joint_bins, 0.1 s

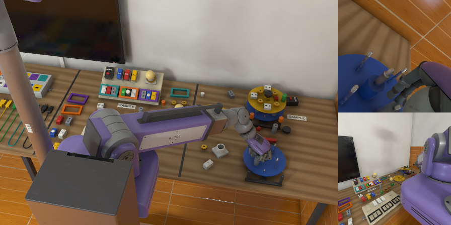R joints 48 70 57 -39 -55 76, 368 -487 75, -2 0 -100, -26 -97 1, 29, tips 15 25 122, 24 69 123, 6 70 123, -8 30 75, -17 31 65. Torso joints 702. Base. Camera -623 -305 1312, 68 13 -72, 19 -98 0

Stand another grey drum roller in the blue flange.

127 133 126 130 123 125 94 128 128 128 128 128 128 128 128 128 128 128 128 128 128 130 128 128 128 128
